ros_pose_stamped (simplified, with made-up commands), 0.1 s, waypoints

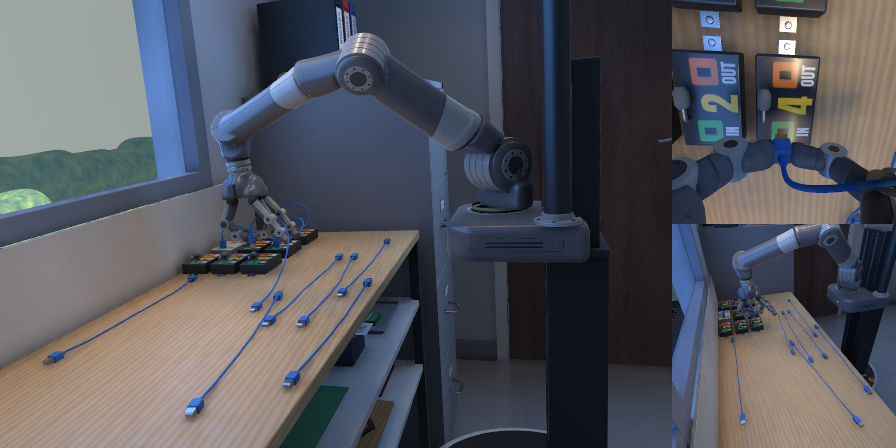R 661 91 83, -8 0 -100, -100 -2 8, 9, tips 0 -18 158, 30 107 170, 0 14 160, -30 107 171. Base. Camera -11 1330 378, 33 -92 -19, -94 -32 -9
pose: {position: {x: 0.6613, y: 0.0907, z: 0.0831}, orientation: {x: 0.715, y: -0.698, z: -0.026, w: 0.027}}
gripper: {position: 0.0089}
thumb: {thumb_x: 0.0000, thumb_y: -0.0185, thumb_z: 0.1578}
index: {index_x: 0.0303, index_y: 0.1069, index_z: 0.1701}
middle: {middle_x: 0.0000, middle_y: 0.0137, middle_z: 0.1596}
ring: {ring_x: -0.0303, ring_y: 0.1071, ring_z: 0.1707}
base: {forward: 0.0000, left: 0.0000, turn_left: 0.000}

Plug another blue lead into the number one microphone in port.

pose: {position: {x: 0.6738, y: 0.0809, z: 0.0996}, orientation: {x: 0.714, y: -0.699, z: -0.027, w: 0.033}}
gripper: {position: 0.0000}
thumb: {thumb_x: 0.0000, thumb_y: 0.0061, thumb_z: 0.1416}
index: {index_x: 0.0303, index_y: 0.1017, index_z: 0.1736}
middle: {middle_x: 0.0000, middle_y: -0.0226, middle_z: 0.1314}
ring: {ring_x: -0.0303, ring_y: 0.1080, ring_z: 0.1703}
base: {forward: 0.0001, left: 0.0000, turn_left: 0.000}
